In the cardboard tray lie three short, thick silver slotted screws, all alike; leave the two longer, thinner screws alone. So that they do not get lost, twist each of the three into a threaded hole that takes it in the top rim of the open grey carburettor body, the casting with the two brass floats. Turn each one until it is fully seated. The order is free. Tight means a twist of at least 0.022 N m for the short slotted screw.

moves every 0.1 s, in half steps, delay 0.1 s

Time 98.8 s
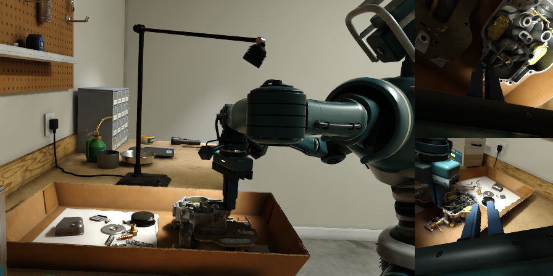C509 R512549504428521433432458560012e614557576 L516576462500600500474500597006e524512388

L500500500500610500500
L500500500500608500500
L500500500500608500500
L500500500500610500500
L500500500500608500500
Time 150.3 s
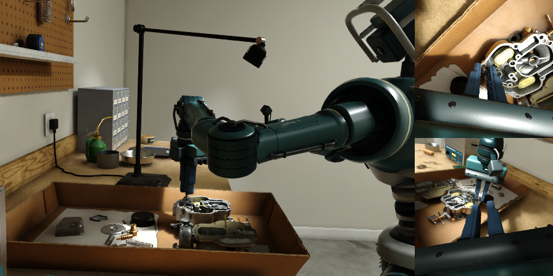C509 R518547509428521433432458560012e620556581 L489573479500600500578500437012e510530409

L500500500500392500497
L500502500500406500497
L500500500500484500500
L500500500500566500500
L500500500500602500500
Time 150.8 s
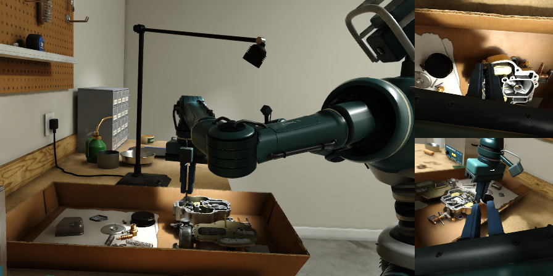C509 R518547509428521433432458560012e620556581 L489573480500600500595500467007e510530409

L500500500500608500500
L500500500500608500500
L500500500500610500500
L500500500500610498500e500492496
L500500500500610498500
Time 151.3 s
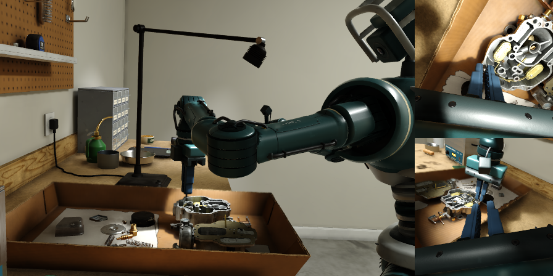C509 R518547509428521433432458560012e620556581 L489573480500600500520500402007e510529408

L500500500500608500500
L502500500500608500500
L500500500498610500500
L500500498498610500500
L500500498500608500500
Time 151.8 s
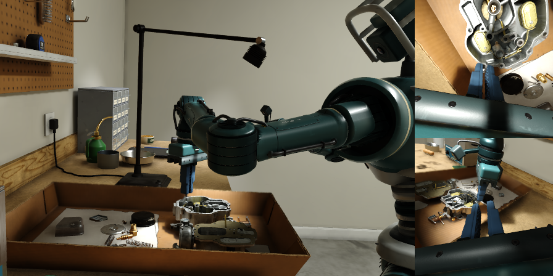C509 R518547509428521433432458560012e620556581 L489573480500600500425500433007e510529408

L500502498500608498500
L500502500498610498500
L502502500498610500500
L500502500500610500500e500492496
L500502500500608500500
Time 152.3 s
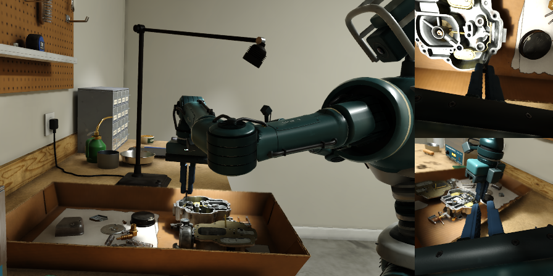C509 R518547509428521433432458560012e620556581 L489573480500600500405500531007e510529408

L500502500500608500500
L500502500500610500500
L500502500500608500500
L500500500498608500500
L500500500498608500500
